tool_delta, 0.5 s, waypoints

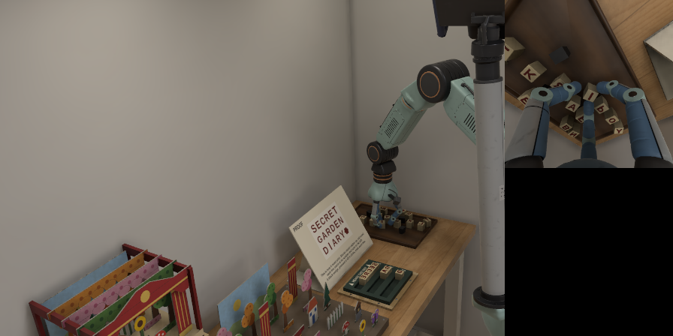R 339 915 1611, 0 100 -1, -97 0 24, 28, tips 0 -22 147, 19 11 147, -19 11 146. Base. Camera 943, -4 39 92, 99 10 0

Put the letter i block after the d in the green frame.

R500500500500500500490t500510500i497498500m502500500
